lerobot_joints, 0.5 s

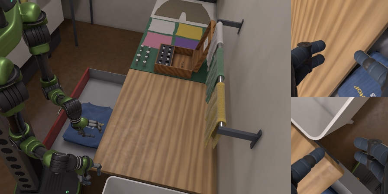R joints 41 -16 134 47 -86 114, 403 -360 943, 32 -4 -95, -82 -51 -26, 43, tips 0 -31 145, 12 29 147, -12 30 147. L joints -55 1 120 -1 -111 61, 396 -88 941, 72 -3 -70, -69 -16 -71, 42, tips 0 30 146, 12 -29 147, -12 -30 146. Torso joints 638. Base. Camera 528 -951 2128, 10 69 -71, 99 -6 9
{"right_j1.pos": 41.2, "right_j2.pos": -15.7, "right_j3.pos": 133.8, "right_j4.pos": 47.5, "right_j5.pos": -85.7, "right_j6.pos": 114.5, "right_grip.pos": 34, "right_thumb_x.pos": 0.0, "right_thumb_y.pos": -30.6, "right_thumb_z.pos": 145.3, "right_index_x.pos": 11.5, "right_index_y.pos": 29.2, "right_index_z.pos": 146.9, "right_middle_x.pos": -11.5, "right_middle_y.pos": 29.5, "right_middle_z.pos": 147.1, "left_j1.pos": -55.5, "left_j2.pos": 0.5, "left_j3.pos": 120.0, "left_j4.pos": -1.3, "left_j5.pos": -111.2, "left_j6.pos": 60.6, "left_grip.pos": 34, "left_thumb_x.pos": 0.0, "left_thumb_y.pos": 30.5, "left_thumb_z.pos": 145.7, "left_index_x.pos": 11.5, "left_index_y.pos": -28.6, "left_index_z.pos": 146.5, "left_middle_x.pos": -11.5, "left_middle_y.pos": -29.5, "left_middle_z.pos": 146.5, "t1.pos": 637.5, "forward.pos": 0.0, "left.pos": 0.0, "turn_left.pos": 0.0}

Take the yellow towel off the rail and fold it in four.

{"right_j1.pos": 41.5, "right_j2.pos": -15.9, "right_j3.pos": 134.1, "right_j4.pos": 47.7, "right_j5.pos": -85.8, "right_j6.pos": 114.3, "right_grip.pos": 34, "right_thumb_x.pos": 0.0, "right_thumb_y.pos": -30.6, "right_thumb_z.pos": 146.0, "right_index_x.pos": 11.5, "right_index_y.pos": 29.1, "right_index_z.pos": 147.0, "right_middle_x.pos": -11.5, "right_middle_y.pos": 30.1, "right_middle_z.pos": 146.3, "left_j1.pos": -55.7, "left_j2.pos": 0.4, "left_j3.pos": 120.2, "left_j4.pos": -1.5, "left_j5.pos": -111.3, "left_j6.pos": 60.8, "left_grip.pos": 33, "left_thumb_x.pos": 0.0, "left_thumb_y.pos": 30.4, "left_thumb_z.pos": 145.8, "left_index_x.pos": 11.5, "left_index_y.pos": -28.7, "left_index_z.pos": 147.3, "left_middle_x.pos": -11.5, "left_middle_y.pos": -29.2, "left_middle_z.pos": 146.9, "t1.pos": 637.5, "forward.pos": 78.6, "left.pos": 9.4, "turn_left.pos": -12.3}
